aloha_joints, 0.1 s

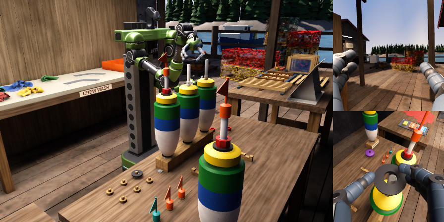R joints 10 65 98 -6 -105 106, 705 -442 537, 35 -76 -54, -84 -52 18, 42, tips 0 -30 145, 12 24 145, -12 34 147. L joints 0 -42 135 -102 -74 161, 176 440 230, -39 84 38, 88 46 -12, 108, tips 0 63 145, 12 -62 147, -12 -62 146. Torso joints 438. Base. Camera 1429 -1553 726, -59 73 -34, 78 62 -1
[-0.005, -0.737, 2.352, -1.783, -1.298, 2.804, 0.85, 0.000, 0.063, 0.145, 0.012, -0.062, 0.147, -0.012, -0.062, 0.146, 0.178, 1.135, 1.710, -0.106, -1.836, 1.858, 0.34, 0.000, -0.030, 0.145, 0.012, 0.024, 0.145, -0.012, 0.034, 0.147, 0.438, 0.000, 0.000, 0.000]

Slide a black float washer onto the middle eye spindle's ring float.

[-0.007, -0.737, 2.353, -1.783, -1.300, 2.803, 0.86, 0.000, 0.064, 0.145, 0.012, -0.062, 0.146, -0.012, -0.062, 0.146, 0.200, 1.124, 1.715, -0.080, -1.832, 1.865, 0.22, 0.000, -0.023, 0.144, 0.012, 0.025, 0.146, -0.012, 0.021, 0.145, 0.438, 0.000, 0.000, 0.000]
